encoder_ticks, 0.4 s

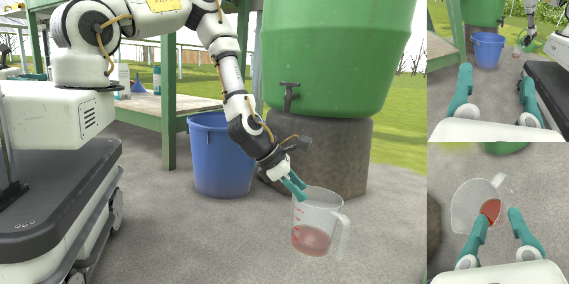R joints 53 67 -36 116 -5 -33 -121, 26 -632 181, -17 -68 -71, -93 35 -11, 30. L joints 53 59 41 105 -139 -76 -148, 416 110 380, -11 -99 -7, -98 12 -14, 72. Torso joints 53. Camera -507 -368 453, 95 -11 -29, -10 -99 4
2655,2812,1641,3363,1993,1670,675,30,2647,2717,2511,3242,468,1182,363,72,53

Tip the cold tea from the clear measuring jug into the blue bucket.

2859,2847,1622,3265,1613,1437,653,30,2646,2718,2510,3241,468,1182,363,72,54
